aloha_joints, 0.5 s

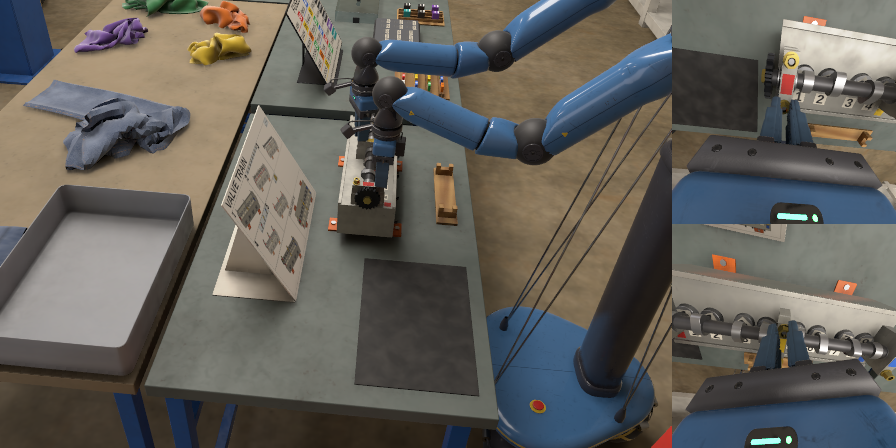R joints -10 45 51 0 -96 170, 672 -107 190, 0 0 -100, 35 -94 0, 15. L joints -13 34 72 0 -105 -170, 613 93 190, 0 0 -100, -5 -100 0, 12. Torso joints 805. Base. Camera 645 1344 1057, 4 -78 -63, -100 -9 4
[-0.226, 0.586, 1.253, -0.002, -1.839, -2.967, 0.13, -0.180, 0.785, 0.892, 0.003, -1.680, 2.967, 0.16, 0.805, 0.000, 0.000, 0.000]

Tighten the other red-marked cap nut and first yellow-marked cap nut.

[-0.226, 0.588, 1.251, -0.001, -1.839, -2.854, 0.29, -0.181, 0.786, 0.892, 0.002, -1.680, 2.860, 0.21, 0.805, 0.000, 0.000, 0.000]
